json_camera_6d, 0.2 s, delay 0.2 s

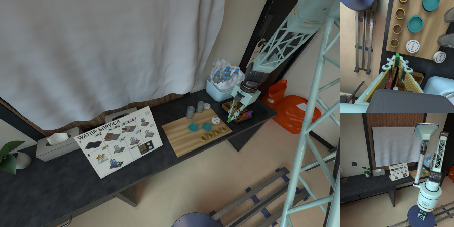R 429 16 922, -1 66 75, -50 -66 56, 12. Base. Camera 820, 0 -65 -76
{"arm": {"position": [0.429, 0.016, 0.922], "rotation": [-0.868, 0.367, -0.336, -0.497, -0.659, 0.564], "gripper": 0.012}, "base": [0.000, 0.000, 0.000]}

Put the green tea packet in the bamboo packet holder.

{"arm": {"position": [0.513, -0.011, 0.941], "rotation": [-0.918, 0.298, -0.261, -0.396, -0.699, 0.595], "gripper": 0.012}, "base": [0.000, 0.000, 0.000]}
